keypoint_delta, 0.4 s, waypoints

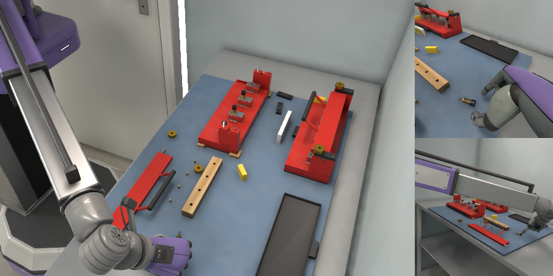R -71 768 448, -4 84 54, 99 12 -12, 20, tips 15 19 122, 15 70 123, 6 36 87, -8 31 78, -18 33 70. Base. Camera 820, 0 69 72, 100 0 0

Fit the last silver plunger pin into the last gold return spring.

R500500500514502498486498502t501512498i501487498m500500498r500500498l501499499 B500500500
